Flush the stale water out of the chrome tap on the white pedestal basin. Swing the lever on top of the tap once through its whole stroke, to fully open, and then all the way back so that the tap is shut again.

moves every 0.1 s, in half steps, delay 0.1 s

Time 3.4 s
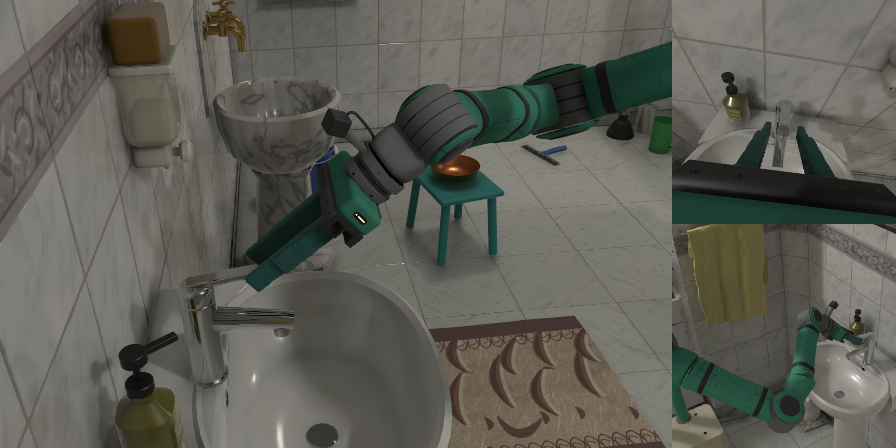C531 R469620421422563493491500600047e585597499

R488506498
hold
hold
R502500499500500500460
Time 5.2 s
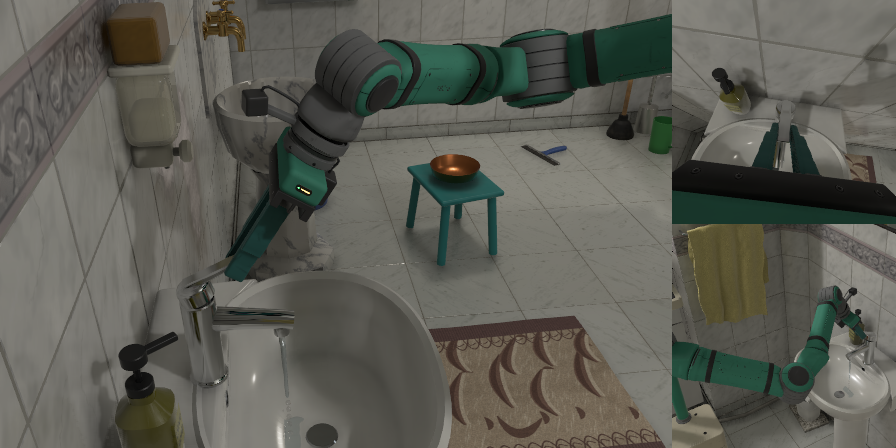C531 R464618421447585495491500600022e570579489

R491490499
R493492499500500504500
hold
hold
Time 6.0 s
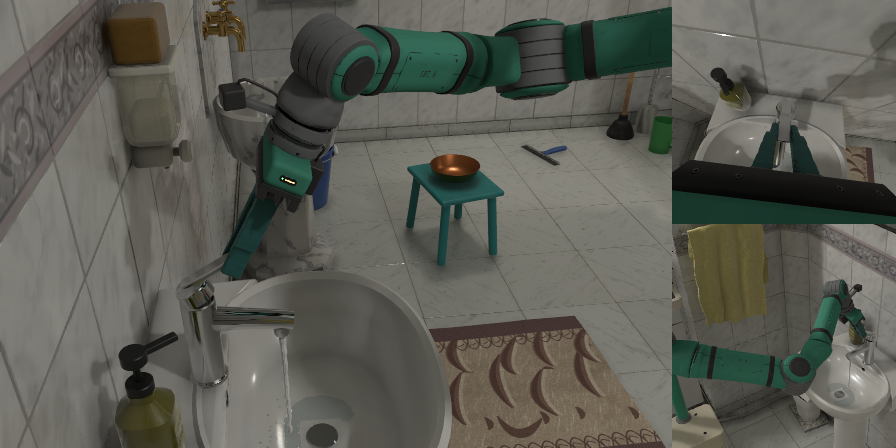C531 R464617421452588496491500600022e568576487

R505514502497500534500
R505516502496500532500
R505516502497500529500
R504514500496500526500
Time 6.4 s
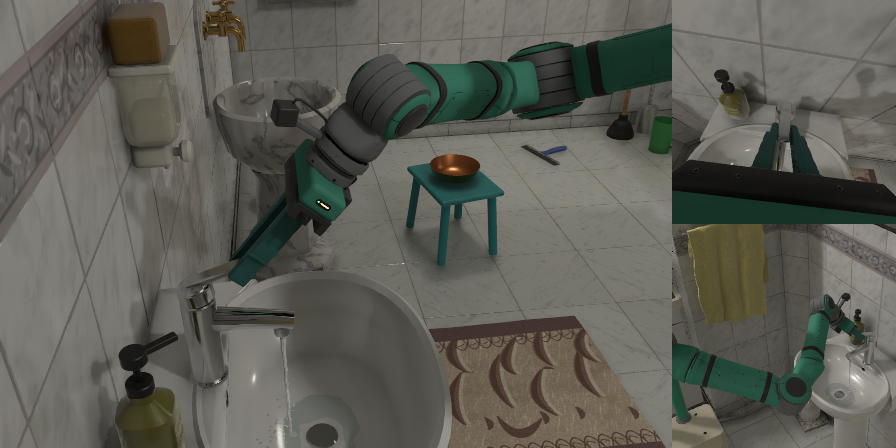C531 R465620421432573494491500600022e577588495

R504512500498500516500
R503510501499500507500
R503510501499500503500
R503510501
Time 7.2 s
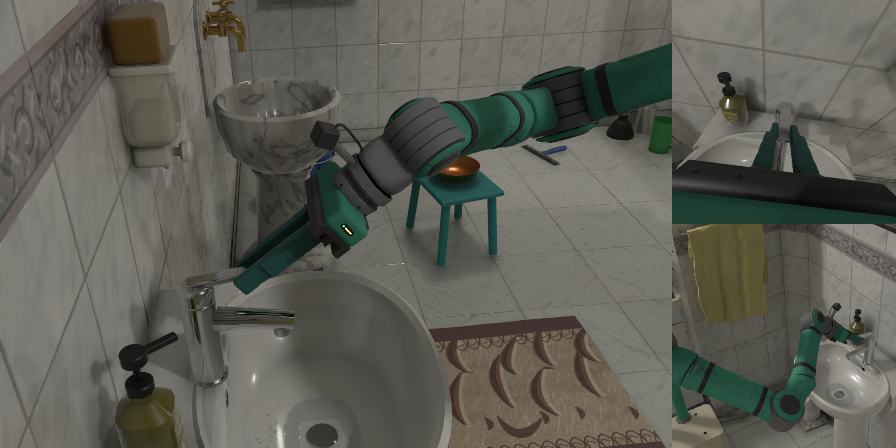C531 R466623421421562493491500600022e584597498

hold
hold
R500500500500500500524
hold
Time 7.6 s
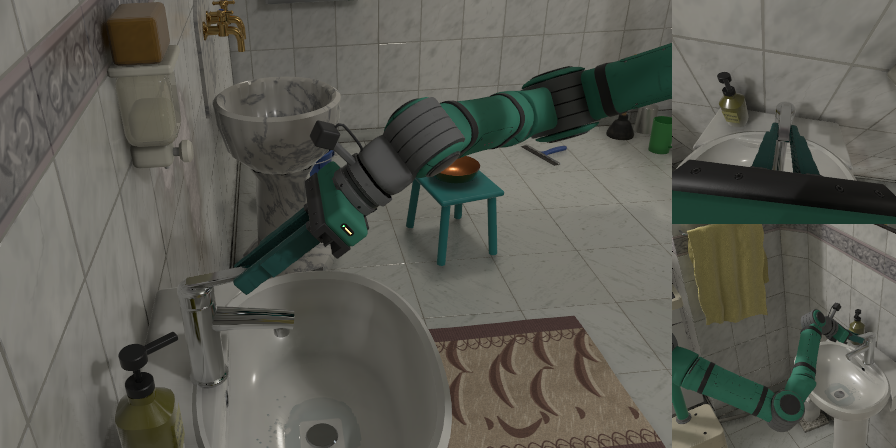C531 R466623421421562493491500600022e584597498

hold
hold
R504498500500500500518
R513496501499500498500
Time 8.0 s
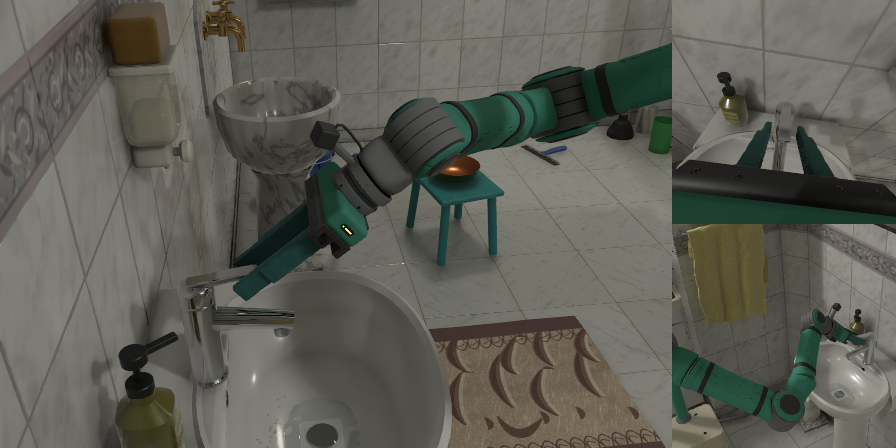C531 R466623421422562493491500600046e584597498

R528486504499500498517
R545468505
R559450506500500500524
R570438507
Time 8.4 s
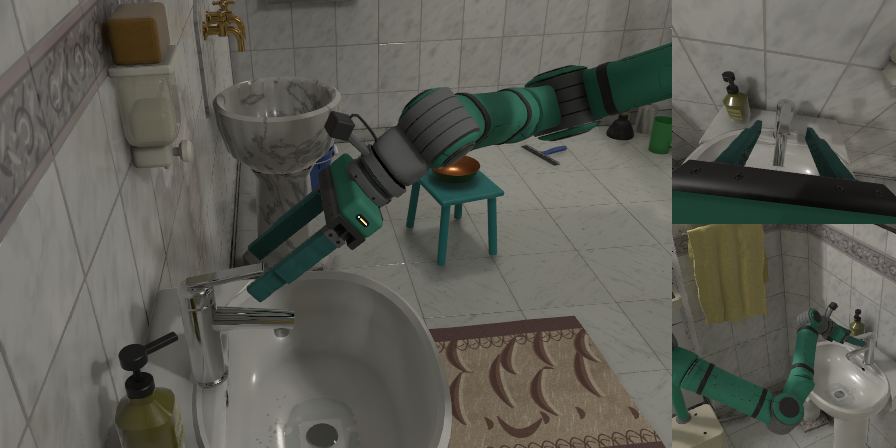C531 R472619421422562493491500600081e586597500

R575434508502500499517
R570438507
R559450506499500498506
R539466505
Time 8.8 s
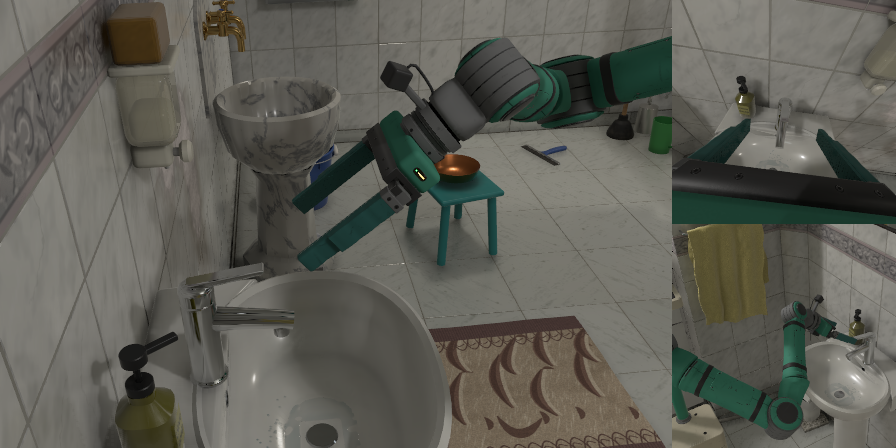C531 R487606423422562493491500600122e589595506

R522482501
R509492501
hold
hold
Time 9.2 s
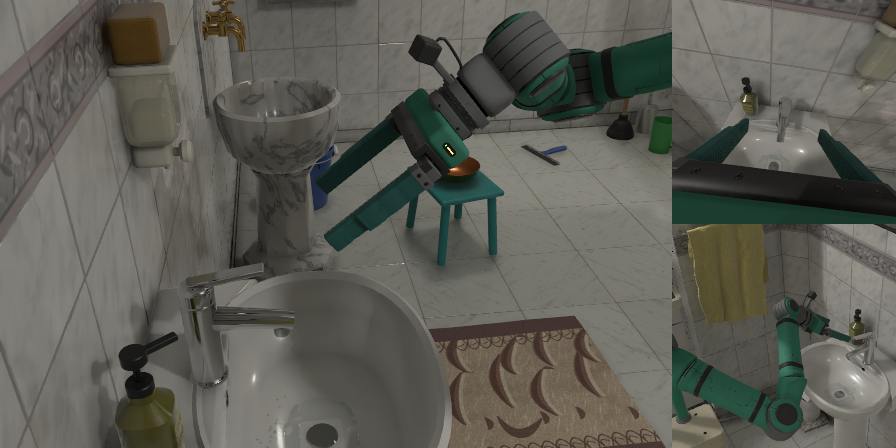C531 R493601423422562493491500600128e590593508

hold
hold
hold
hold
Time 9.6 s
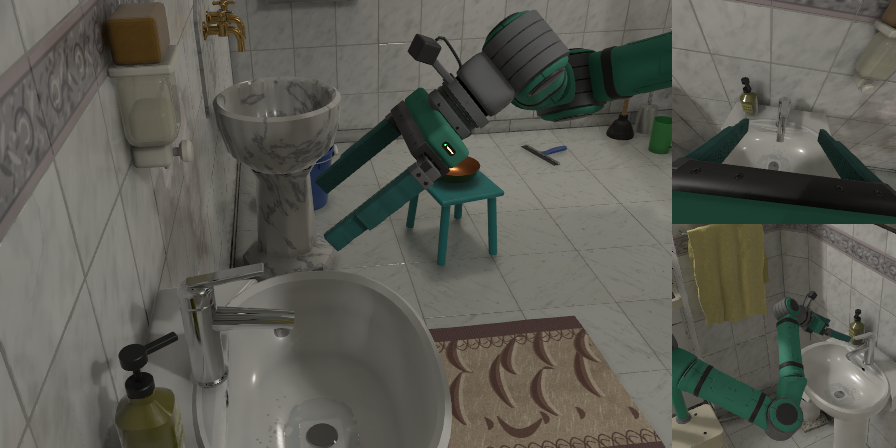C531 R493601423422562493491500600128e590593508

hold
hold
hold
hold
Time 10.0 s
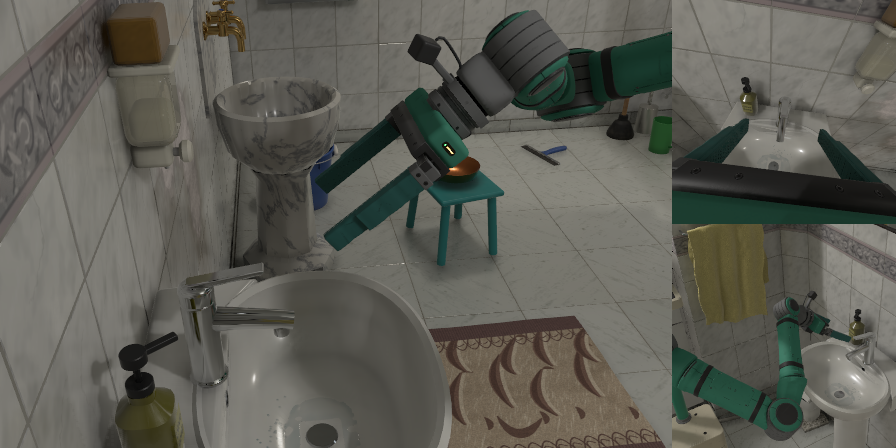C531 R493601423422562493491500600128e590593508

hold
hold
hold
hold
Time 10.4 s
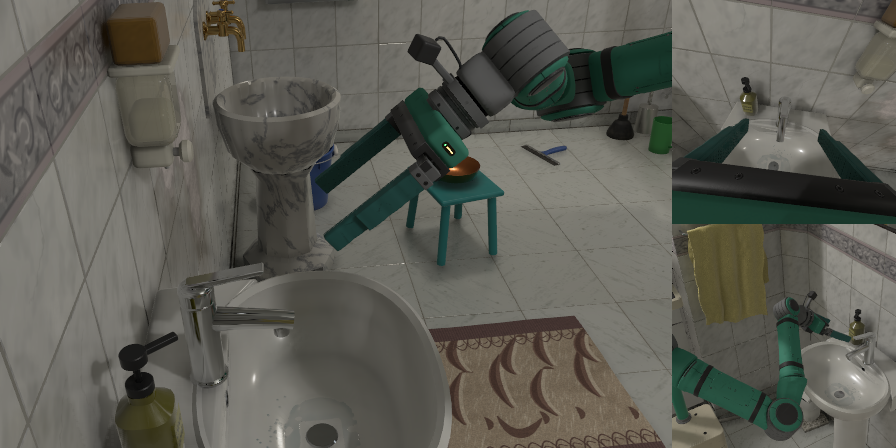C531 R493601423422562493491500600128e590593508

hold
hold
hold
hold
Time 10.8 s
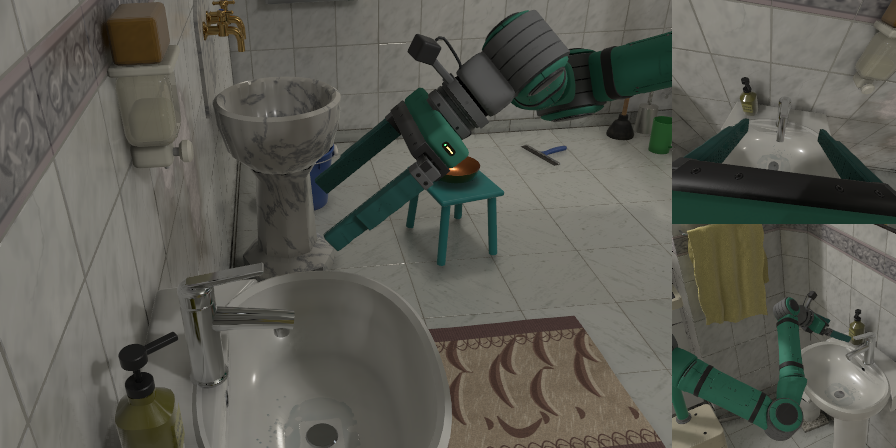C531 R493601423422562493491500600128e590593508

done
